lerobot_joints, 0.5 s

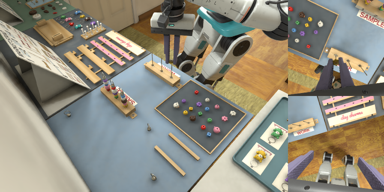R joints 105 0 -78 88 105 -102 90, 367 68 262, 0 0 -100, 0 -100 0, 128. L joints 56 63 -47 108 80 -106 95, 424 347 117, -1 0 -100, 84 -55 -1, 16. Torso joints 345. Base. Camera 649 843 565, -13 -63 -77, -95 30 -8
{"right_j1.pos": 104.8, "right_j2.pos": 0.4, "right_j3.pos": -78.1, "right_j4.pos": 87.7, "right_j5.pos": 104.5, "right_j6.pos": -102.2, "right_j7.pos": 90.4, "right_grip.pos": 100, "left_j1.pos": 56.4, "left_j2.pos": 62.8, "left_j3.pos": -46.9, "left_j4.pos": 108.2, "left_j5.pos": 79.7, "left_j6.pos": -106.5, "left_j7.pos": 95.2, "left_grip.pos": 13, "t1.pos": 344.9, "forward.pos": 0.0, "left.pos": 0.0, "turn_left.pos": 0.0}

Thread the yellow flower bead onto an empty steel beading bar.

{"right_j1.pos": 104.7, "right_j2.pos": 0.4, "right_j3.pos": -78.1, "right_j4.pos": 87.7, "right_j5.pos": 104.5, "right_j6.pos": -102.2, "right_j7.pos": 90.4, "right_grip.pos": 100, "left_j1.pos": 54.2, "left_j2.pos": 63.1, "left_j3.pos": -47.4, "left_j4.pos": 109.2, "left_j5.pos": 78.7, "left_j6.pos": -104.3, "left_j7.pos": 96.4, "left_grip.pos": 8, "t1.pos": 344.9, "forward.pos": 0.0, "left.pos": 0.0, "turn_left.pos": 0.0}
